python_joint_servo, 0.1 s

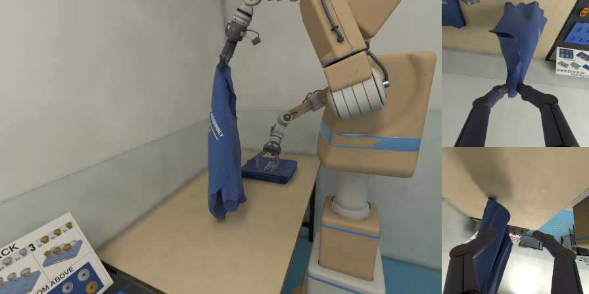R joints 53 50 -83 91 -35 15 -62, 386 -158 212, 11 76 -64, -98 -1 -18, 60, tips 0 -39 146, 0 38 147. L joints 159 -4 -120 70 -72 45 81, 447 92 713, 53 0 -85, -15 98 -9, 1, tips 0 7 146, 0 -11 147. Torso joints 686. Base. Camera 32 858 692, 48 -82 -31, -87 -48 -9
right.servo_j([0.933, 0.873, -1.444, 1.596, -0.608, 0.263, -1.089])
right.gripper.move(0.060)
right.move_thumb(0.000, -0.039, 0.146)
right.move_index(0.000, 0.038, 0.147)
left.servo_j([2.779, -0.068, -2.103, 1.227, -1.263, 0.792, 1.420])
left.gripper.move(0.001)
left.move_thumb(0.000, 0.007, 0.146)
left.move_index(0.000, -0.011, 0.147)
torso.move(0.686)
base.move(0.000, 0.000, 0.000)

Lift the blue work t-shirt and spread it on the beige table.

right.servo_j([0.918, 0.837, -1.453, 1.571, -0.596, 0.237, -1.095])
left.servo_j([2.792, -0.079, -2.107, 1.204, -1.262, 0.785, 1.413])
left.gripper.move(0.000)
left.move_thumb(0.000, -0.018, 0.132)
left.move_index(0.000, 0.025, 0.125)
